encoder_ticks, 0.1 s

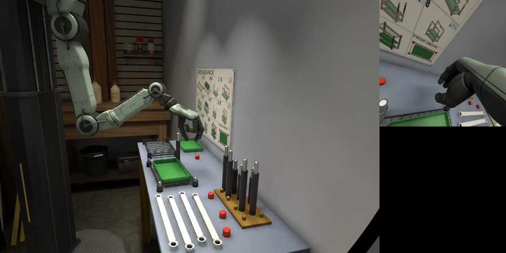R joints -7 2 122 -9 -79 11, 588 50 173, 14 -1 -99, 99 -9 14, 26, tips 20 34 149, 31 79 150, 9 78 150, -13 48 80. Torso joints 679. Base. Camera 684 -1015 476, -10 97 -23, 99 10 2
1967,2067,3432,1950,1147,2167,26,20,34,149,31,79,150,9,78,150,-13,48,80,679,0,0,2048

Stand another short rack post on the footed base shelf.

2058,2110,3416,2047,1130,2052,26,19,34,149,31,78,150,9,78,150,-13,49,80,679,0,0,2048
